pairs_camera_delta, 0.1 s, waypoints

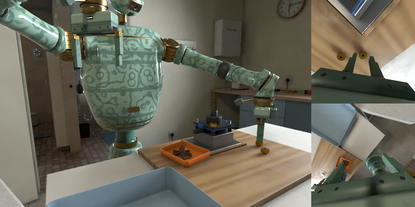R -155 -111 508, 2 99 16, -97 -2 23, 110. L 399 127 723, 2 98 17, 52 -16 84, 36. Base. Camera 309, -2 -99 -17

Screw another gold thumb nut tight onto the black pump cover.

R: position x=+0 y=+0 z=+0 rotation rx=-0.1 ry=-0.6 rz=+0.0 | L: position x=+0 y=+14 z=+2 rotation rx=-0.2 ry=-9.9 rz=-1.7 | base forward=+0 left=+0 turn_left=+0.0
